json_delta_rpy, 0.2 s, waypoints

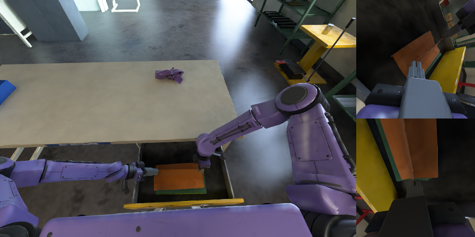R 318 -135 737, -25 0 -97, 97 -1 -25, 2. L 318 107 733, 11 -78 -62, -64 -53 55, 2. Base. Head -3 54. Camera 123 -3 1476, 58 -3 -81, -5 -100 0

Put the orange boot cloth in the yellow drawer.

{"right": {"position": {"x": 11.6, "y": -0.5, "z": -14.6}, "rotation": {"roll": 0.0, "pitch": -0.9, "yaw": 0.0}, "grip": 0.00}, "left": {"position": {"x": 11.1, "y": -1.3, "z": -13.5}, "rotation": {"roll": 7.6, "pitch": 4.0, "yaw": 8.8}, "grip": 0.00}, "base": {"forward": -0.1, "left": 0.0, "turn_left": 0.0}}
